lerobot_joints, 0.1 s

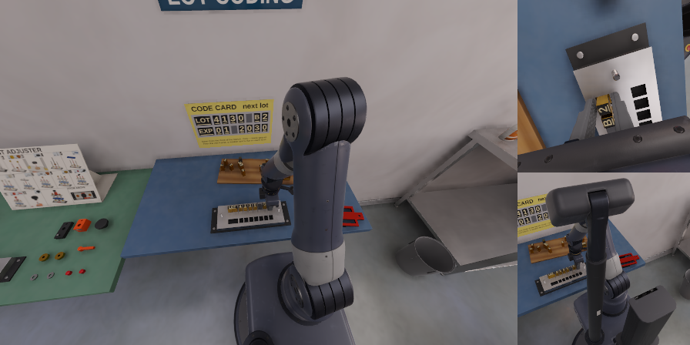R joints -10 33 115 0 32 101, 380 58 44, -1 0 -100, -100 0 1, 24. Torso joints 542. Base. Head -6 50. Camera 17 145 713, 63 -7 -77, -11 -99 0
{"j1.pos": -10.2, "j2.pos": 33.1, "j3.pos": 114.9, "j4.pos": -0.3, "j5.pos": 32.3, "j6.pos": 100.7, "grip.pos": 22, "t1.pos": 541.9, "forward.pos": 0.0, "left.pos": 0.0, "turn_left.pos": 0.0, "pan.pos": -6.2, "tilt.pos": 50.4}

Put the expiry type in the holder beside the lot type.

{"j1.pos": -10.2, "j2.pos": 32.4, "j3.pos": 114.9, "j4.pos": -0.3, "j5.pos": 33.1, "j6.pos": 100.6, "grip.pos": 28, "t1.pos": 542.0, "forward.pos": 0.0, "left.pos": 0.0, "turn_left.pos": 0.0, "pan.pos": -6.3, "tilt.pos": 50.4}
